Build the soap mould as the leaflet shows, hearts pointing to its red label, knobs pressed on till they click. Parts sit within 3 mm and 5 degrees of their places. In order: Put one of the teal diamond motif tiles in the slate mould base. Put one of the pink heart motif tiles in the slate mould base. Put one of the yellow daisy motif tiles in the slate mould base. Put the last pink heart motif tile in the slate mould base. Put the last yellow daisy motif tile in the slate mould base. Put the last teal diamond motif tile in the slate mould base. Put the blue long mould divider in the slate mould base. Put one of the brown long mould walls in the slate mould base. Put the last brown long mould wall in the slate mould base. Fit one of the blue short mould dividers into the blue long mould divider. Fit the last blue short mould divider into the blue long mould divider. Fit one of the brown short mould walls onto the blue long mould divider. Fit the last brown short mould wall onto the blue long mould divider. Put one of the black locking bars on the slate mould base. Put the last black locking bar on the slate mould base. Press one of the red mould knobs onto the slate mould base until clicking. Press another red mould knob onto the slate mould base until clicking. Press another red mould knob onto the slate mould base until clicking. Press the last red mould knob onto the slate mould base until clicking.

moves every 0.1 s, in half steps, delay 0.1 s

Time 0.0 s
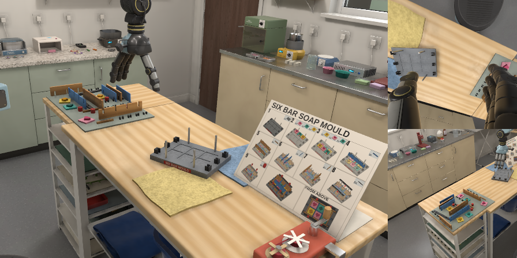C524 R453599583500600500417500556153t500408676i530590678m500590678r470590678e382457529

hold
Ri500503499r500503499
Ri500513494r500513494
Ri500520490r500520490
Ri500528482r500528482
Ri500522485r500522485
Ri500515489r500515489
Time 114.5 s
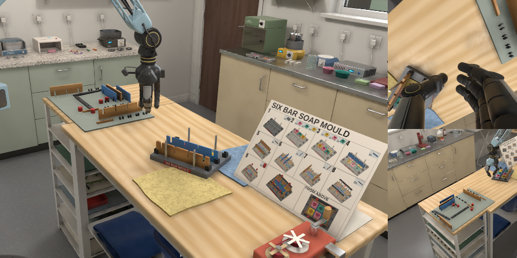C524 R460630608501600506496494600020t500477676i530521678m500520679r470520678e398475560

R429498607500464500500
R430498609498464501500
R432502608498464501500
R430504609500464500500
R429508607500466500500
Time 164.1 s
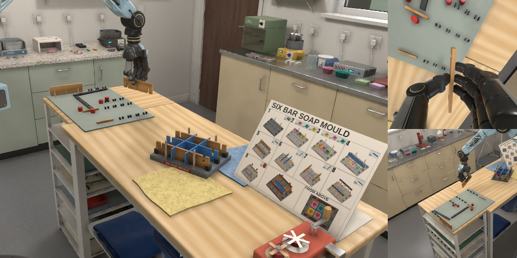C524 R441625672502600504549495587003t500485676i530511678m500511678r470511678e378488601

R573500386498458501500
R574498385498458501500
R575498387500458500500
R575500387501460502500
R575500387501460502500
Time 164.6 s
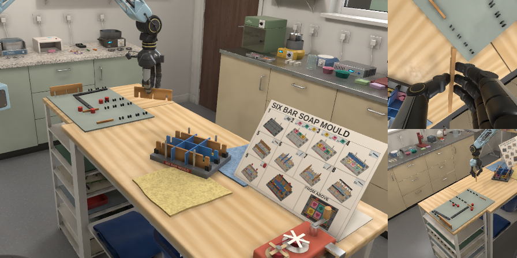C524 R461625643501600505512495599003t500485676i530511678m500511678r470511678e393483581

R575500387500458500500
R573500386500458500500
R573500386500458500500
R575500387500458500500
R575500387500458500500
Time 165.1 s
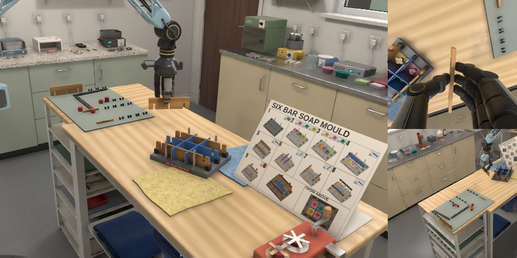C524 R480625613499600505474495597003t500485676i530511678m500511678r470511678e407484560

R575500387500458500500
R575498387500458500500
R573500388500458500500
R573500388500460500500
R573502388500460500500
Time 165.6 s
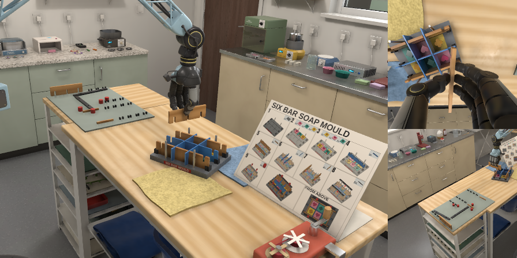C524 R500625583497600504439495579003t500485676i530511678m500511678r470511678e418489539

R573502388500462500500
R572506390500466500500t500514494i500490496m500493497r500489495
R562512404502476499500
R551518421499486498500
R533522448499494498500
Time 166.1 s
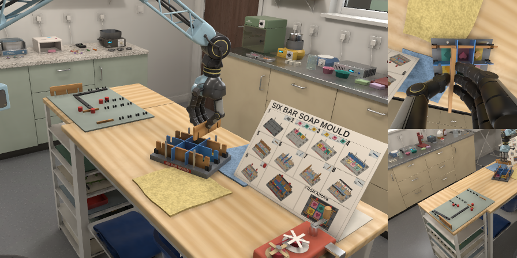C524 R519626555495600504418494556003t500485676i530511678m500511678r470511678e427501521

R518522473
R507514491
hold
hold
hold
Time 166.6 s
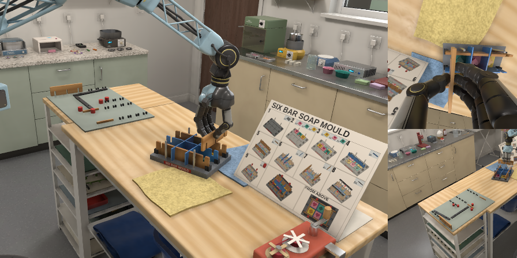C524 R525630547496600504416494554003t500485676i530511678m500511678r470510678e430506518

R496520501500498500500
R494538502498496501500
R496542501
R500530500
R499526498
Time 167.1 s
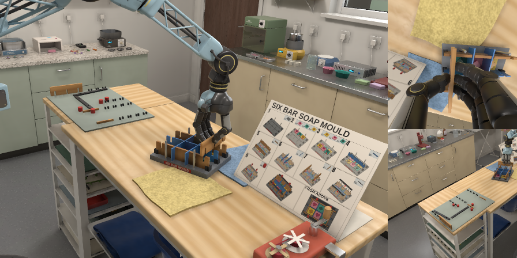C524 R524636548495600503415495553003t500485676i530511678m500511678r470510678e432509519

R500528500
R500528500
R500528500
R499528498
R500528500
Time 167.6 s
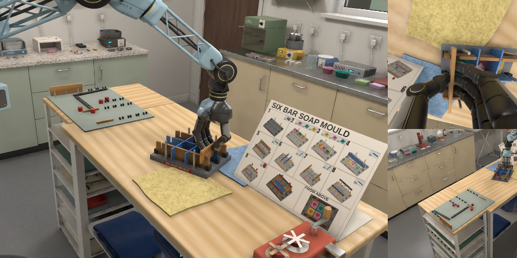C524 R524644548495600503415495553003t500485676i530511678m500511678r470510678e434513519

R500524500
R500520500
R500512500
hold
hold
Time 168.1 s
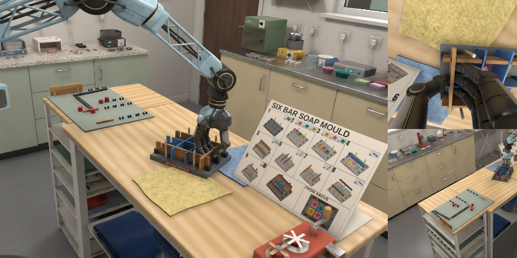C524 R524650548495600503415495553003t500485676i530512678m500511678r470510678e435517519

Rt500510496i500492497m500495498r500492497
Rt500503499i500497499m500498499r500497499
Rt500499500i500501500m500501500r500501500
hold
Ri500501500m500501500r500501500
Rt500499500i500501500m500501500r500501500
Rt500497500i500503500m500503500r500503500
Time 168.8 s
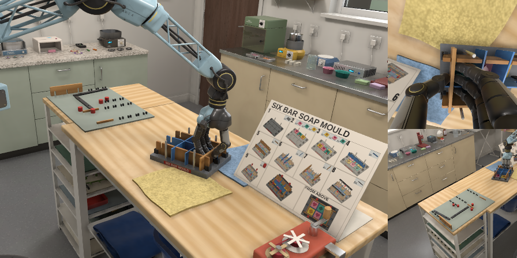C524 R524650548496600503415495553007t500483676i530513679m500513678r470512678e435517519

Rt500493500i500508500m500507500r500508500
Rt500493500
Rt500496500i500505500m500505500
hold
hold
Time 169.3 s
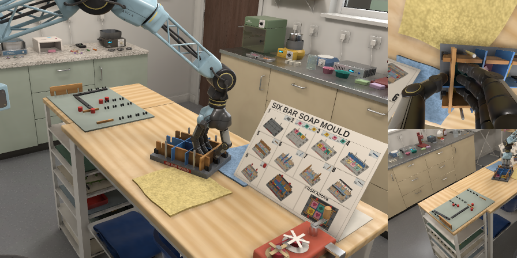C524 R524650548496600503415495553020t500477676i530521679m500520678r470520678e435517519

R500496500
R500474500e493482505
R498448501e486466507
R495426504e479454501
R487422511e475450500
R461438539e469440515
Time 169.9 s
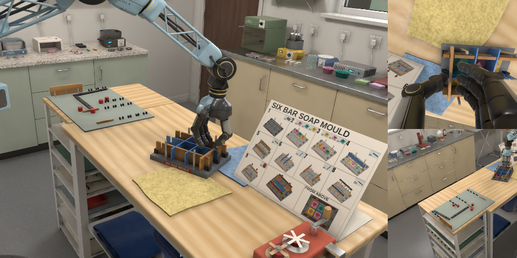C524 R523638548496600503415495553020t500477676i530521679m500520678r470520678e433511520

R429462571
R411480590500502500500
R405490592500504500500
R403496593501506502500
R402498596501506502500
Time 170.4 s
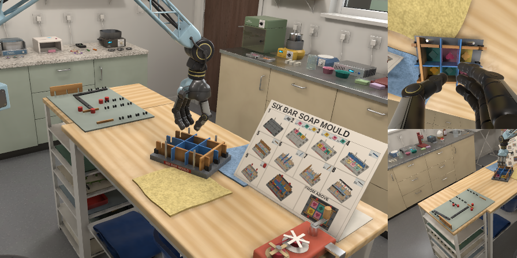C524 R503631567497600503416496555020t500477676i530521679m500520678r470520678e423494527

R402498596501506502500
R403498593501506502500
R403500593501506502500
R404500595500506500500
R404498595500506500500
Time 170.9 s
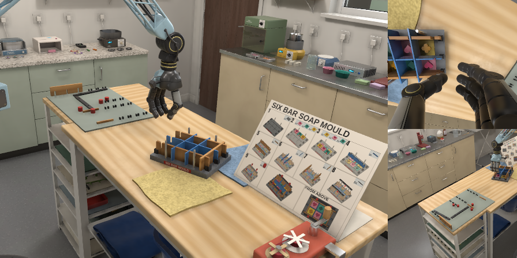C524 R478631592496600503420495559020t500477676i530521679m500520678r470520678e413483541

R404498595498506501500
R404500595499506503500
R404500595501506502500
R403498593500506500500
R403498593500506500500
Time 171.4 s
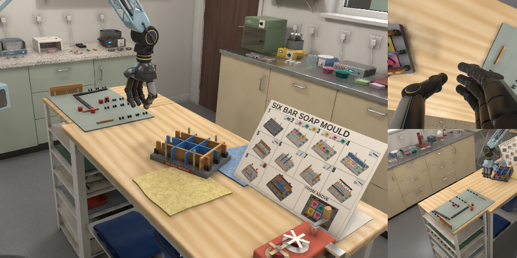C524 R452631617497600503423496564020t500477676i530521679m500520678r470520678e402477557

R402500596500506500500
R404500595500506500500
R403500593500506500500
R403500593501506502500e450500562
R404500595501506502500e448502563
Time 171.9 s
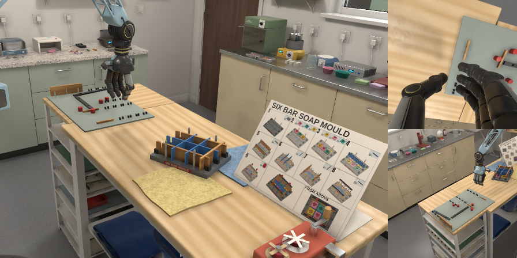C524 R426631641497600503427496568020t500477676i530521679m500520678r470520678e390475574

R404498595500506500500e449504560
R403500593500506500500e449506560
R403500593502506499500e448508558
R403500593502506499500
R403500593500506500500
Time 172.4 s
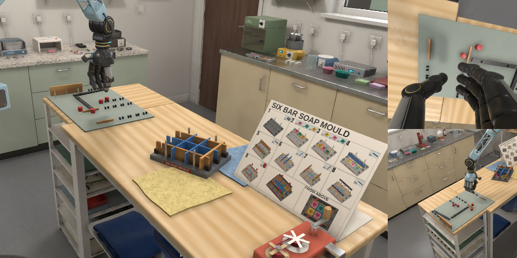C524 R400631666497600503431496573020t500477676i530521679m500520678r470520678e376477590

R404500595500506500500
R404500595500506500500
R403500593500506500500
R403500593502506499500
R404500595502506499500
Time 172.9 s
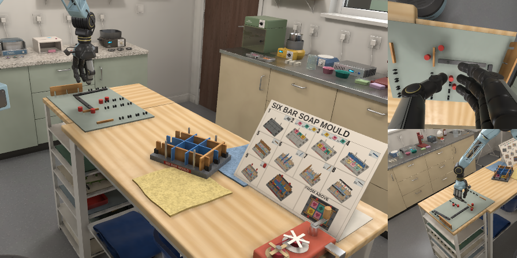C524 R375631691498600502436497577020t500477676i530521679m500520678r470520678e361482606

R403500593502506499500
R403502593500506500500
R405506592500506500500
R408518589502506499500
R414532583502504499500
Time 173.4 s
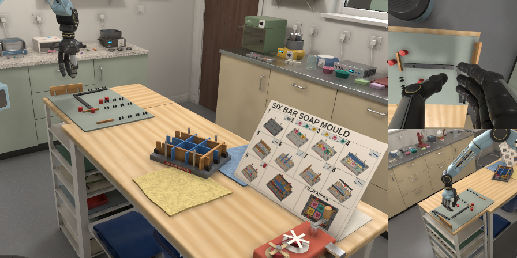C524 R349632715498600502440497580020t500477676i530521679m500520678r470520678e346493620

R432550566
R454562545
R478556522503502501500
R492538507
R502518499
